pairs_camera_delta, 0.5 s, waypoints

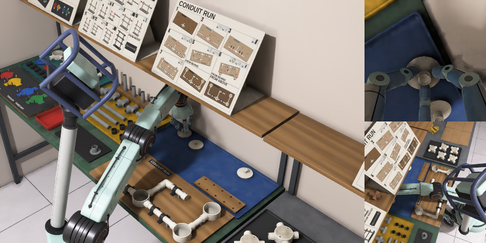R 10 34 2111, 10 75 66, 96 10 -27, 26, tips 0 -21 147, 18 11 147, -19 10 146. Base. Camera 1294, 0 -81 -58

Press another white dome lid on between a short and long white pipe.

position x=+0 y=+1 z=+1 grip=-24 thumb thumb_x=+0 thumb_y=+11 thumb_z=-3 index index_x=-12 index_y=-7 index_z=-4 middle middle_x=+10 middle_y=-5 middle_z=-4 | base forward=+0 left=+0 turn_left=+0.0
